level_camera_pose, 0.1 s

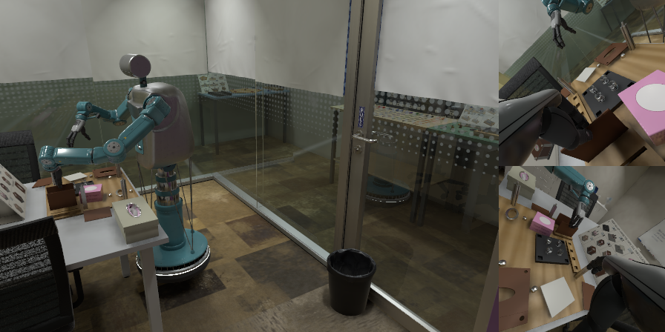R -1002 566 2022, 1 100 0, -27 0 -96, 96, tips 15 -29 113, 21 122 113, 4 123 114. L -935 661 1609, -1 100 6, 49 6 -87, 0, tips 15 -39 124, 19 -53 126, 5 -53 125. Base. Camera 1517, -1 34 94, 100 2 0
R250642755501600500473500404096t500500500i500500500m500500500 L266665652499600506549506413000t500500500i500500500m500500500 B500500500

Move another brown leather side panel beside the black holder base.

Lt501500500i500501500m500501500
